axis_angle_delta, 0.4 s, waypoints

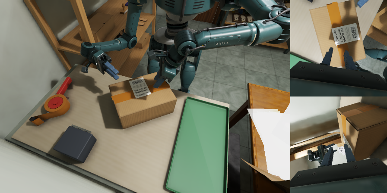R 433 -261 192, 49 85 -19, -14 -14 -98, 34. L 459 -62 214, 4 -38 -93, -100 -10 0, 35. Base. Camera 877 -22 682, -57 -13 -81, -20 98 -1

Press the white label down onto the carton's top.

right position: 1.0 -2.4 3.6; rotation: -0.20 0.01 0.98 0.1; gripper: 7.0
left position: -1.6 5.2 4.0; rotation: 0.58 0.78 0.21 0.3; gripper: 7.0
base: 0.0 0.0 0.0
